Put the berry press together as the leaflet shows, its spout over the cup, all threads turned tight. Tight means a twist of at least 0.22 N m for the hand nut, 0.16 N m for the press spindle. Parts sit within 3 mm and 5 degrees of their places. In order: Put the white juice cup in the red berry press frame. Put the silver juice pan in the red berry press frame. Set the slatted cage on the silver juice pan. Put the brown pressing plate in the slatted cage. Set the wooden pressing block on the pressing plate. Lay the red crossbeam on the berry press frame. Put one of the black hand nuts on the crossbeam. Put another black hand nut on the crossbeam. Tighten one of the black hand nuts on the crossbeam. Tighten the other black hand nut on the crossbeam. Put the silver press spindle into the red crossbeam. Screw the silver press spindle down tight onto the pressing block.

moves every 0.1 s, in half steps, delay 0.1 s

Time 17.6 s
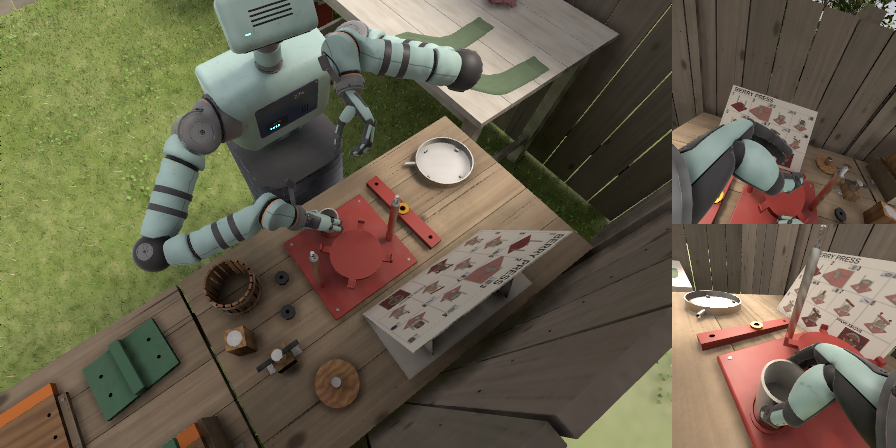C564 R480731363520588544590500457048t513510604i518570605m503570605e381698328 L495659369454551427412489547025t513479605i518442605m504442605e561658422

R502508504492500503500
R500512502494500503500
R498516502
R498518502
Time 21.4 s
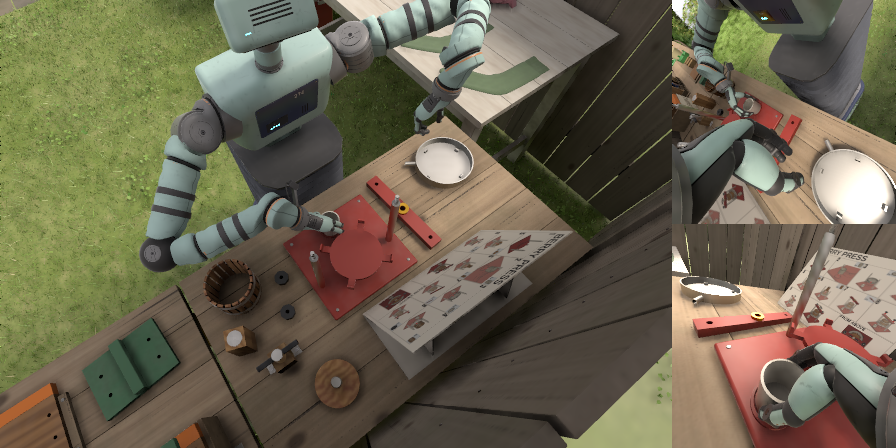C564 R481737363519590539590499457047t513510604i518569605m504570605e382701329 L549689409536592515585461535025t513479605i518442605m504442605e571652477

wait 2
Rt500520497 L498500502500502500500
R498498502t500510499i499494500m500496499 L501512508500508500500
Rt500499500i500501500m500500501 L502528516500516500500
R498496502m500501500 L505544526500526500500
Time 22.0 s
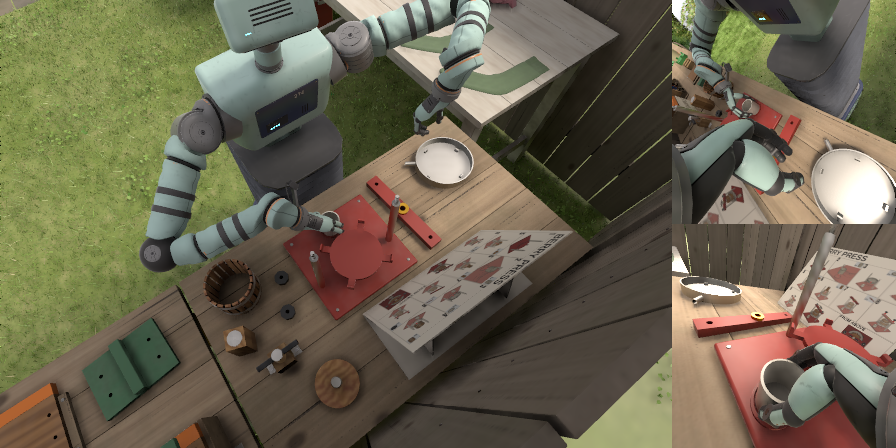C564 R481737363519590539590500457048t513510604i518570605m504570605e382701329 L549691409537592514586461532025t513479605i518442605m504442605e571653478

Rt500499500i500502500m500502500 L505556530500532500500
R498494502t500498500i500502500m500502500 L506558532500534500500
Rt500497500i500503500m500503500 L504556532500534500500
Rt500491500i500508500m500508500 L500552530500534500500
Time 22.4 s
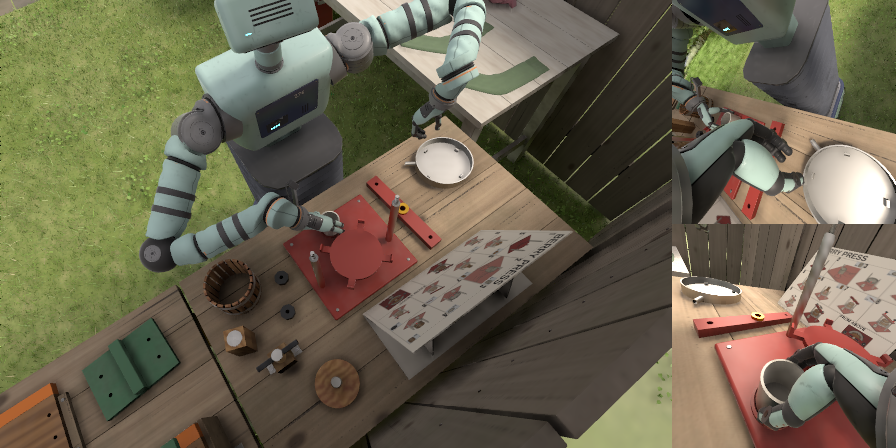C564 R481736363519590539590500457053t513507604i518572605m503573606e382701329 L551703415539592505591461512025t513479605i518442605m504442605e571655483

R498490502t500491500i500508500m500508500 L495548527500536500500
R498468500m500505500 L493544525500536500500
R500448500t499500500i500499500m500499499 L491542525500534498500
R498446496498494500500t500502500 L491550525500534498500
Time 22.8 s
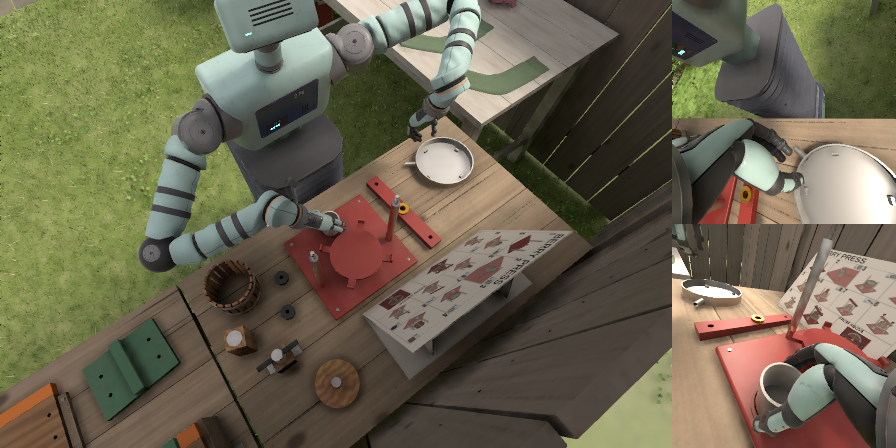C564 R481733363519590539590500457069t513499604i518580605m503580606e382699328 L550715420538592495591461487025t513479605i518442605m504442605e570657487

R493452491496488500500m500498500 L493558523500532500500
R488456479492480503500 L494558517500522500500
R482458470491472505500t500501500 L495548511500512500500
R480460464488468503500 L496526504
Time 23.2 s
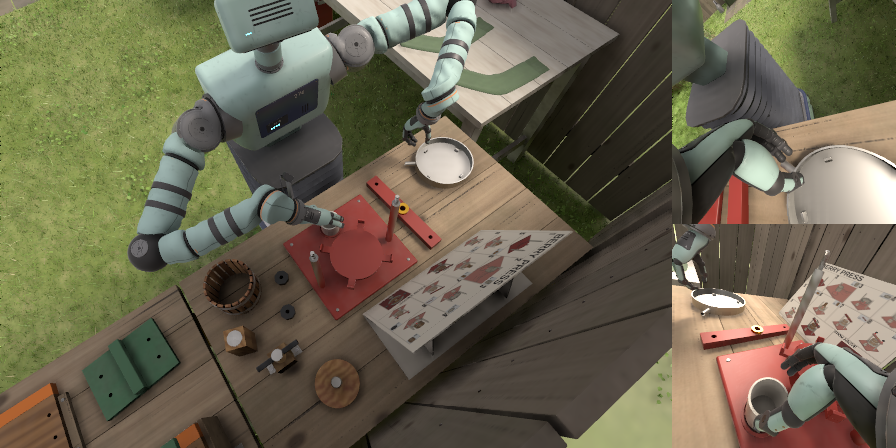C564 R479723360514592538594499466065t513500604i518578605m504578605e381689325 L549727425537592486586461467025t513479605i518442605m504442605e570661488

R475462463488466501500
R465468462488466501500
R457472459486466502500
R446474454486466502500
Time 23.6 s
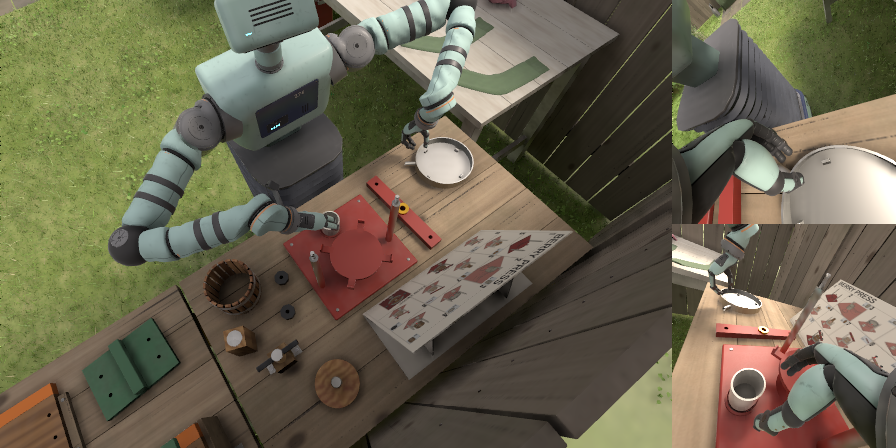C564 R474715351504595532599499490064t513501604i518578605m504578605e376679326 L549731425536592485585461465025t513479605i518442605m504442605e571662488

R436478451486464500500
R423482449486464500500
R415486446486466500500
R411490444488466497500
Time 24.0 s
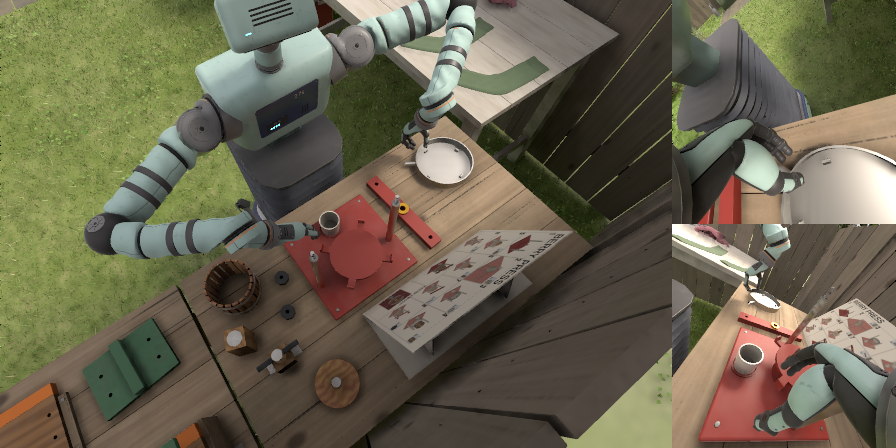C564 R460711340497598521599499516064t513501604i518578605m504578605e366673331 L549731425536592485585461465025t513479605i518442605m504442605e571662488

R407496446488466497500
R405502449488466497500
R404506451488464497500
R404508453487464495500
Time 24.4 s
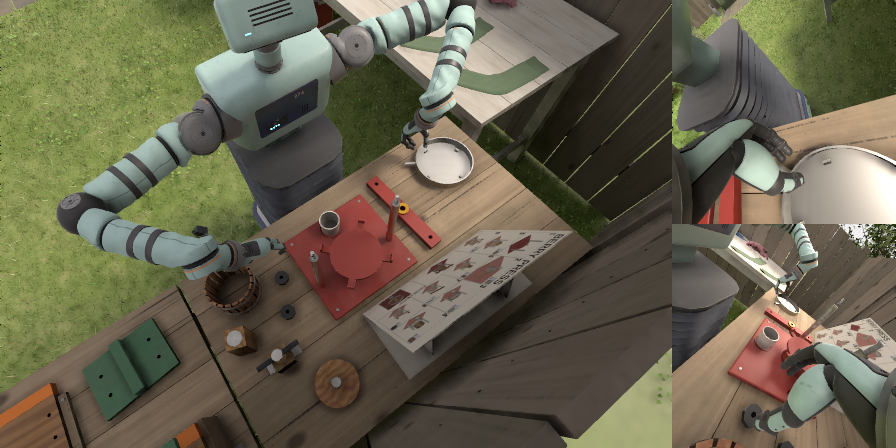C564 R440710328497599511591499541064t513501604i518578605m504578605e354666339 L549731425536592485585461466025t513479605i518442605m504442605e571662488

R406510455487466495500
R421512465490472497500e482506516
R441510477494480499500e481542508
R464506488496490500500e490538501
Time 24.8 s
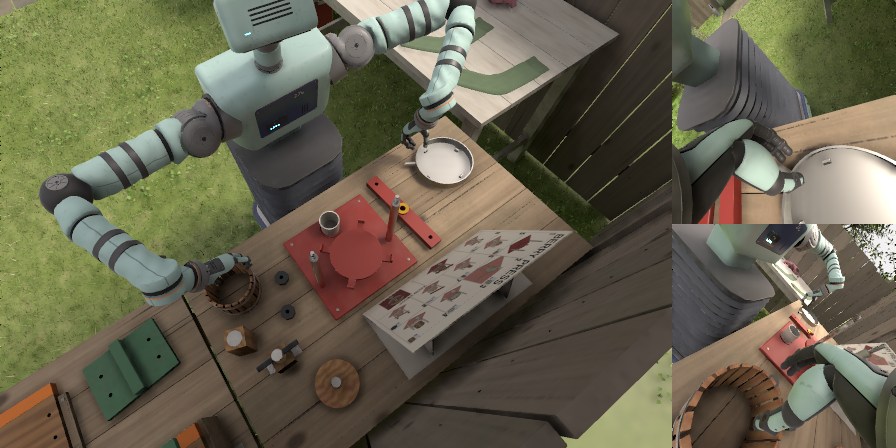C564 R420712317500600501577499564064t513501604i518578605m504578605e348663346 L549731425536592485585461466025t513479605i518442605m504442605e571662488

R486504498
R496500502
hold
hold
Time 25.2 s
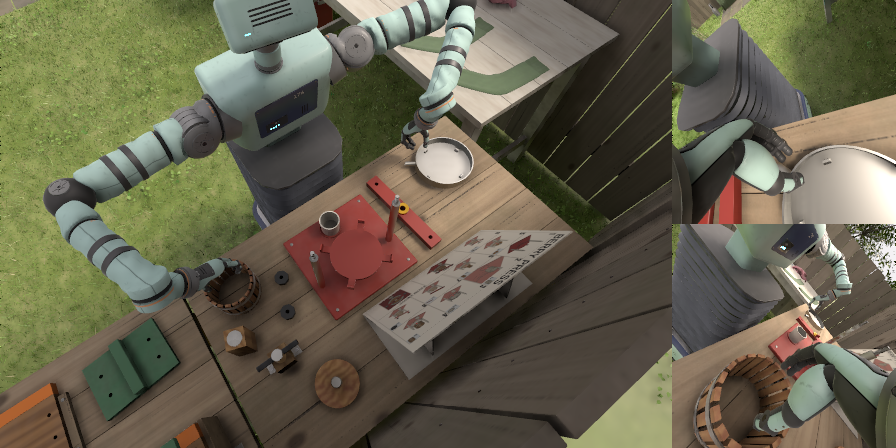C564 R417713315500600500575500566064t513501604i518578605m504578605e347665346 L549731425536592485585461465025t513479605i518442605m504442605e571662488

hold
R496498504 L500498502
R495500505
hold
